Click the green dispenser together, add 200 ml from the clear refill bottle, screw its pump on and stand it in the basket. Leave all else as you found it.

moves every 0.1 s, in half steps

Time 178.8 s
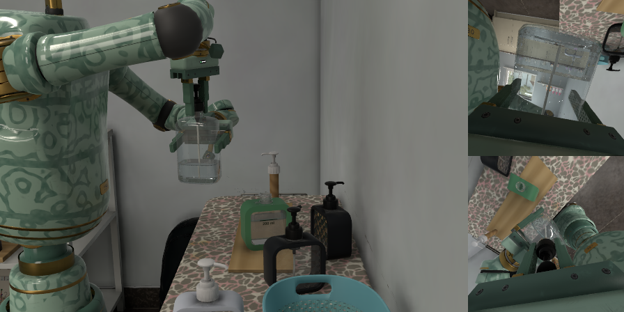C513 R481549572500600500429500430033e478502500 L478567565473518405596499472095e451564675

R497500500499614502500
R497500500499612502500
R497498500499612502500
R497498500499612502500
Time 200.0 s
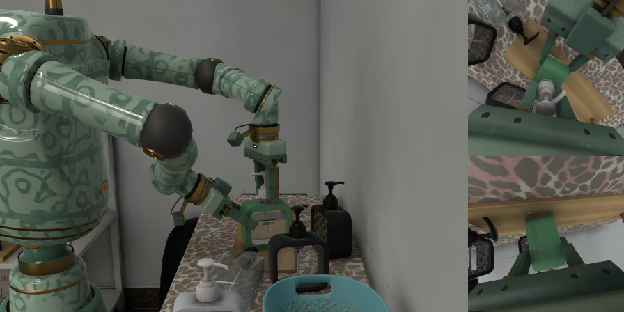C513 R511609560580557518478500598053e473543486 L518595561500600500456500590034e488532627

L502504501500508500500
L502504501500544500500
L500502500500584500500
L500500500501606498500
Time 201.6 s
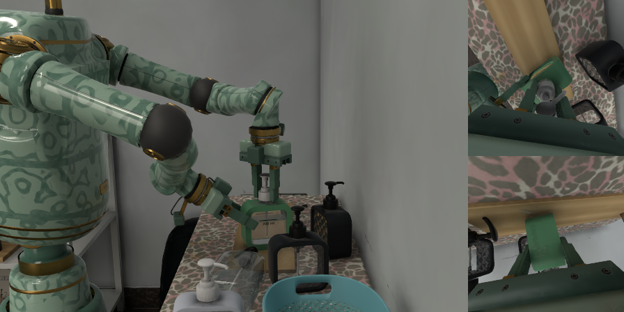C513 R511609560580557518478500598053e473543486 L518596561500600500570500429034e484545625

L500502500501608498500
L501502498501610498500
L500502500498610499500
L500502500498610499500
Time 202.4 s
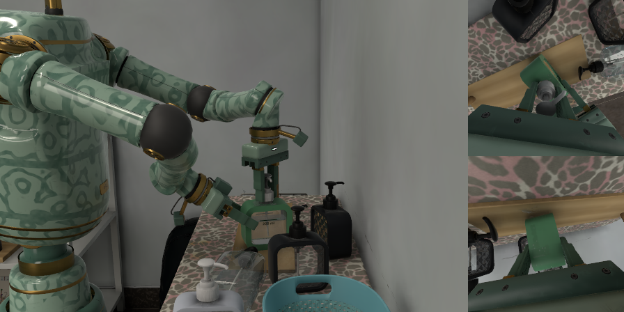C513 R511609560580557518478500598053e473543486 L518597561500600500427500432034e482550623

L500502500498604499500
L500502500498578499500
L498502499498548499540
L498502499498522499540
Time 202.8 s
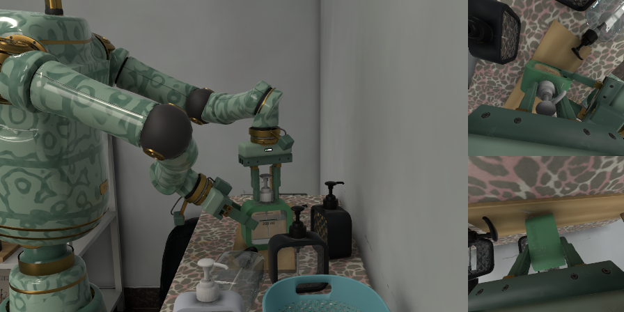C513 R511609560580557518478500598053e473543487 L518597561500600500403500475049e481551623

L500502497500506500540
L500498500500500500527
hold
hold
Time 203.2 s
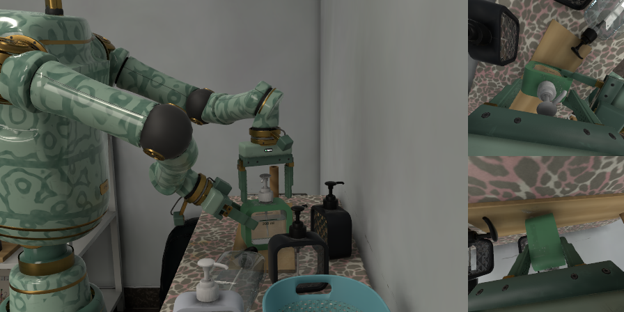C513 R511609560580557518478500598053e473543486 L518597561500600500403500476092e481551623

L498500499500492500500
L498498499500454500500e498502499
L498496499500412500500
L500496500498390499500
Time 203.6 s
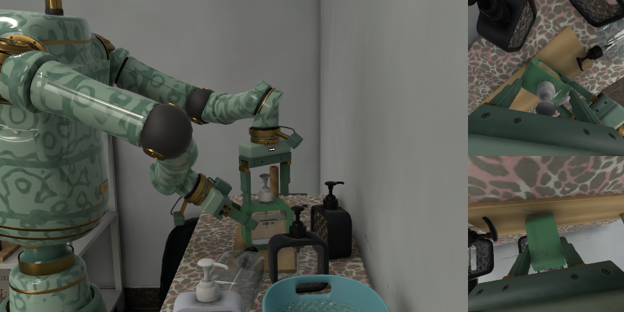C513 R511609560580557518478500598053e473543486 L518597561500600500422500438092e482551623

L500496500498386499500
L499496502500388500500
L499498502500388500500
L500498500500386500500
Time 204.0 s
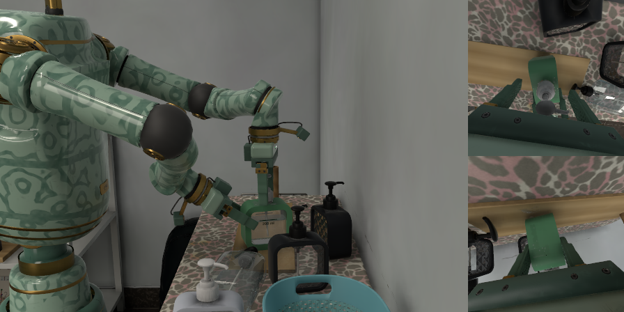C513 R511609560580557518478500598053e473543486 L518596561501600500493500400092e483548624

L500500500499386502500
L500498500499386502500
L499500502500386500500
L498498499500388500500
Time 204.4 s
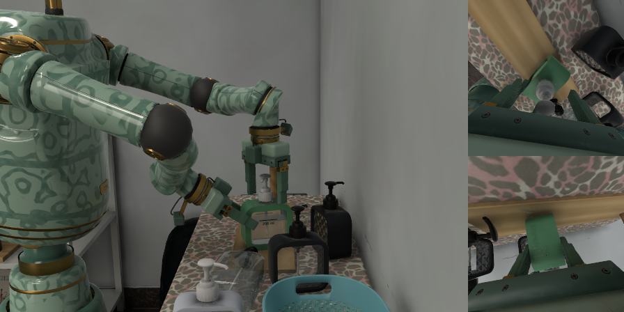C513 R511609560580557518478500598053e473543486 L518596561500600500569500428092e484545625

L500498500500388500500
L499498502500386500500e503492502
L499498502498386499500
L500500500497386500500
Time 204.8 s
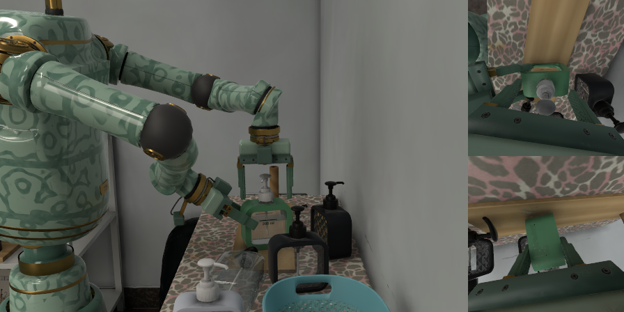C513 R511609560580557518478500598053e473543486 L518596561501600500600499503092e485543626

L500500500499386502500
L500498500499388502500
L498498499500388500500
L499498502500386500500
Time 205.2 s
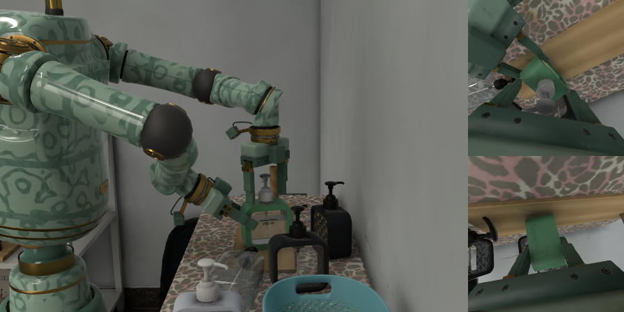C513 R511609560580557518478500598053e473543486 L518596561500600500565500576092e486539626

L500498500500386500500
L500500500497388500500
L498500499497388500500
L499500502500386500500
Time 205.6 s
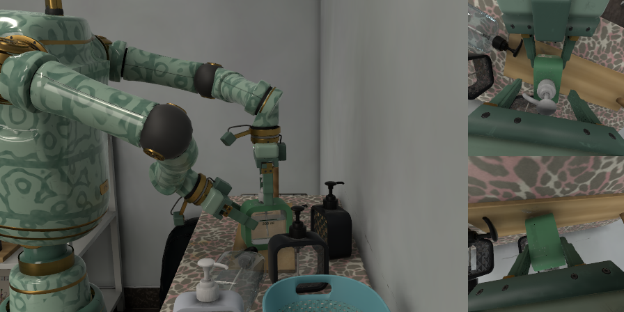C513 R511609560580557518478500598053e473543486 L518596561500600500487500599092e487535627

L500500500500390500500
L498502499499408502500
L500502500497430500500
L499502502500462500500
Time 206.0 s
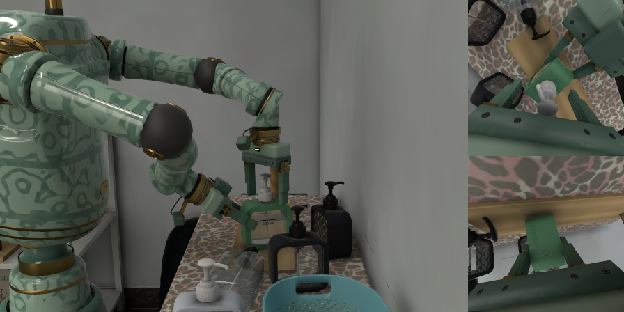C513 R511609560580557518478500598053e473543486 L518597561500600500432500574092e488532626

L499500502500488500500
L498498499
L498498499500500500460
L498498499500500500460
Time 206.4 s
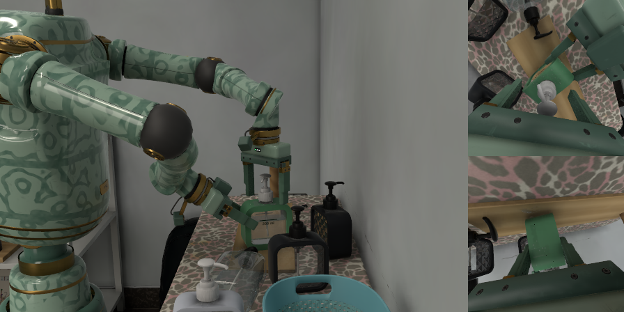C513 R511609560580557518478500598053e473543486 L518597561500600500431500572092e488532626

L500498500500500500460
hold
hold
L500500500500500500460
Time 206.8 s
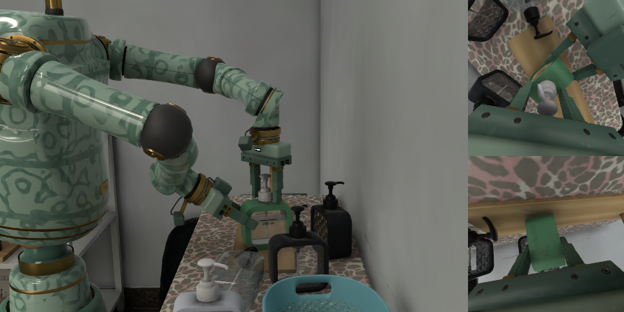C513 R511609560580557518478500598053e473543486 L518597561500600500431500572052e488532626

L500500500500500500471
hold
hold
hold
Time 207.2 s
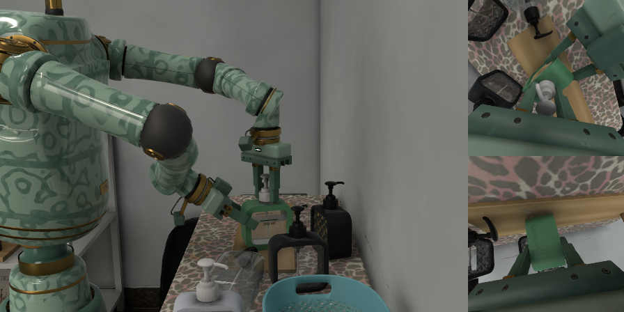C513 R511609560580557518478500598053e473543486 L518597561500600500431500572034e488532626

hold
hold
hold
hold
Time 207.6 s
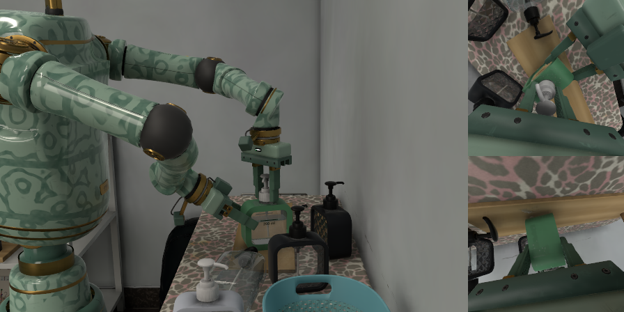C513 R511609560580557518478500598053e473543486 L518597561500600500431500572034e488532626

hold
hold
L498500499501546498500
L498500499501594498500
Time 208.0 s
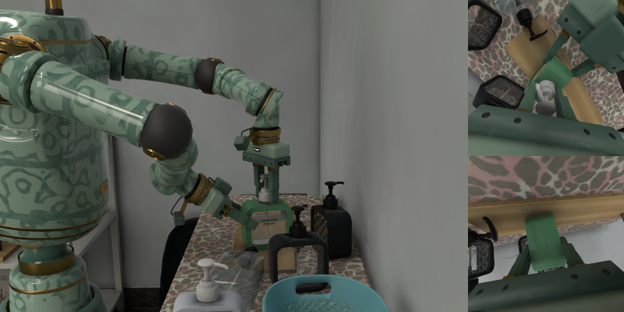C513 R511609560580557518478500598053e473543486 L518597561500600500449500586034e488532626

L498500499500614500500
L499500502500612500500
L499500502500612500500
L500500500501614498500
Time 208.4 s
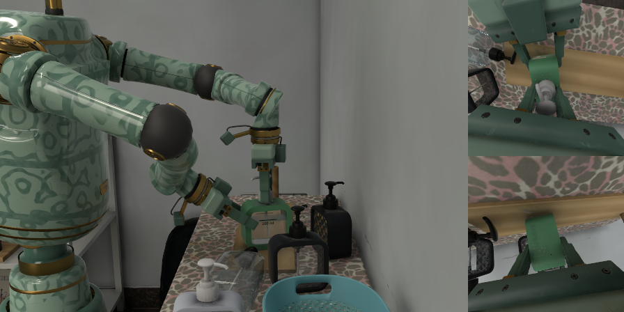C513 R511609560580557518478500598053e473543486 L518597561500600499529501596034e487536627

L500500500501614498500
L500500500501614498500
L500500500501614498500
L500500500501614498500
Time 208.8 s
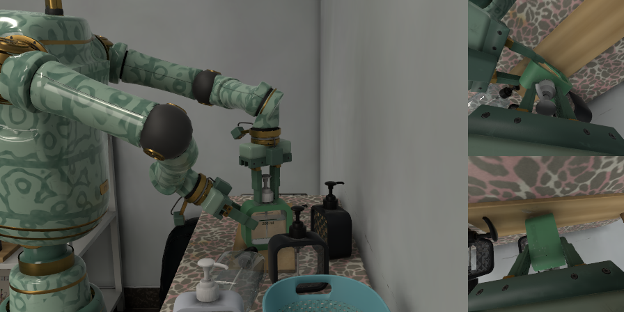C513 R511609560580557518478500598053e473543486 L518597561499600500590501543034e486540626

L500500500501614498500
L502500501500614497500
L502500501500612497500
L502500501500612497500
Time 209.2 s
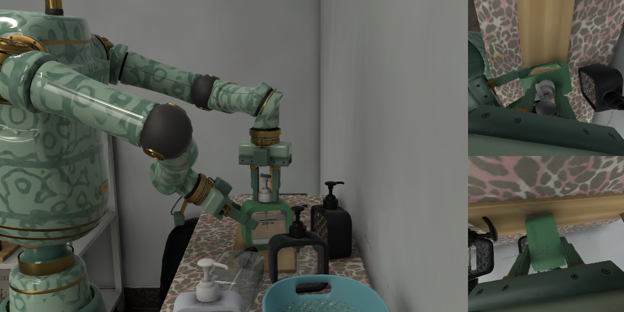C513 R511609560580557518478500598053e473543487 L518597561499600500593501462034e485543626

L502500501500614497500
L503500500500614497500
L503502500500614497500
L501502498500614497500e491522495
